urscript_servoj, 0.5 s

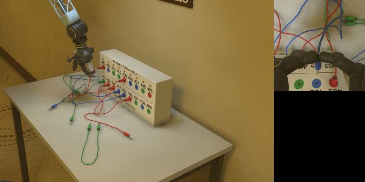R joints -34 40 -36 123 -107 -28 20, 651 64 166, 21 11 -97, -17 98 7, 1, tips 0 -15 157, 30 112 168, 0 9 160, -30 115 166. Torso joints 663. Base. Camera 136 -1589 888, 40 81 -43, 90 -43 3
servoj([-0.5896, 0.6990, -0.6334, 2.1478, -1.8623, -0.4936, 0.3409])
rq_move(253)
set_thumb([0.000, -0.015, 0.157])
set_index([0.030, 0.112, 0.168])
set_middle([0.000, 0.009, 0.160])
set_ring([-0.030, 0.115, 0.166])
set_torso([0.663])
set_base([0.000, 0.000, 0.0000])

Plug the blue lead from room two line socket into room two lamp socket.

servoj([-0.5831, 0.7132, -0.6274, 2.1361, -1.8469, -0.4853, 0.3368])
rq_move(255)
set_thumb([0.000, -0.011, 0.155])
set_middle([0.000, 0.003, 0.156])
